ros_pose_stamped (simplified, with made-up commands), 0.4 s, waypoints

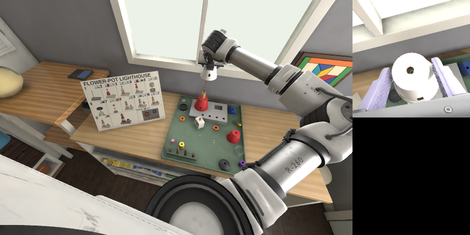R 874 60 351, 71 3 -70, 6 -100 2, 60. Base. Camera 242 24 696, 60 20 -78, 32 -95 0
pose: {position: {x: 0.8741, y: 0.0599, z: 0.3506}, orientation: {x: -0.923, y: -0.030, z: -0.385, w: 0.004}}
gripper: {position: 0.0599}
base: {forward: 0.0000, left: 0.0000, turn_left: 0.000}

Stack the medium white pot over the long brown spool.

pose: {position: {x: 0.8930, y: 0.0668, z: 0.2174}, orientation: {x: -0.923, y: -0.002, z: -0.384, w: -0.008}}
gripper: {position: 0.0515}
